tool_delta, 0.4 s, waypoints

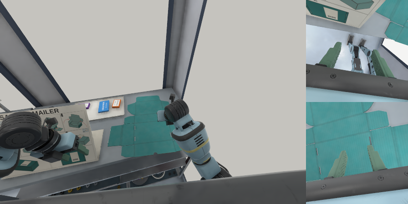R 67 479 392, -11 85 51, 99 4 14, 46. L -304 442 178, 14 99 10, 96 -16 22, 67. Base. Head -5 42. Camera 599, 0 67 74, 100 0 0

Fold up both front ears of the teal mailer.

R457544481498499500500 L523574541505519499478 B500500500
